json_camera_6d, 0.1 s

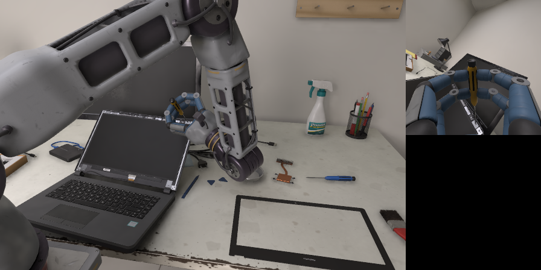R -78 -84 819, -70 -59 41, 68 -72 13, 9, tips 18 -13 129, 18 12 129, -18 12 129, -18 -12 129. Base. Camera 499, 1 -91 -41
{"arm": {"position": [-0.078, -0.084, 0.819], "rotation": [-0.216, -0.374, -0.902, 0.684, -0.717, 0.134], "gripper": 0.009, "thumb": [0.018, -0.013, 0.129], "index": [0.018, 0.012, 0.129], "middle": [-0.018, 0.012, 0.129], "ring": [-0.018, -0.012, 0.129]}, "base": [0.000, 0.000, 0.000]}

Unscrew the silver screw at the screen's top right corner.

{"arm": {"position": [-0.079, -0.082, 0.820], "rotation": [-0.216, -0.376, -0.901, 0.622, -0.764, 0.170], "gripper": 0.000, "thumb": [0.018, -0.007, 0.126], "index": [0.018, 0.002, 0.123], "middle": [-0.018, 0.000, 0.123], "ring": [-0.018, 0.002, 0.121]}, "base": [0.000, 0.000, 0.000]}
